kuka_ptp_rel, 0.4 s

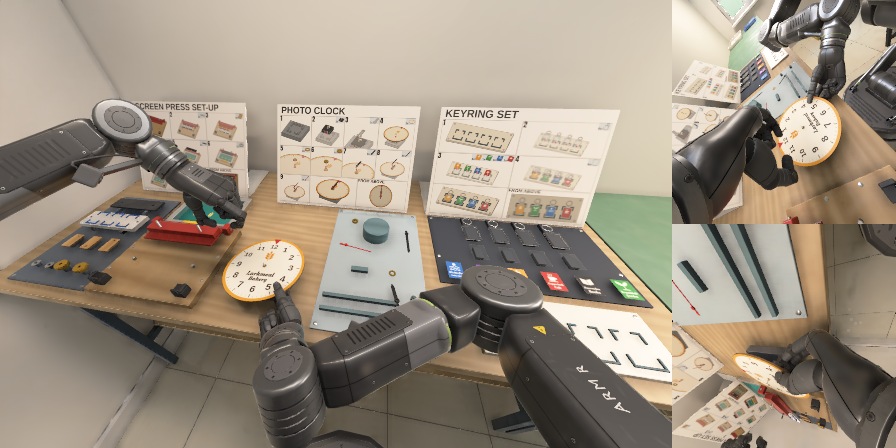R joints 82 -4 -96 119 -164 92 84, 393 186 852, 82 58 3, 5 -1 -100, 0, tips 15 41 124, 23 54 125, 6 53 125, -10 43 56, -22 42 51. L joints 125 67 -105 91 135 -81 -67, 468 310 939, 0 -3 -100, 0 100 -3, 19, tips 17 -23 106, 17 -70 108, 6 -43 74, -10 -40 66, -21 -40 59. Torso joints 168. Base. Head 10 32. Camera 175 18 1253, 72 14 -68, 17 -99 -3

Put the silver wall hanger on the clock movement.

R: PTP_REL {A1 0.01, A2 -0.10, A3 1.05, A4 -0.38, A5 2.58, A6 0.21, A7 -0.95}
R: GRIP(0.1)
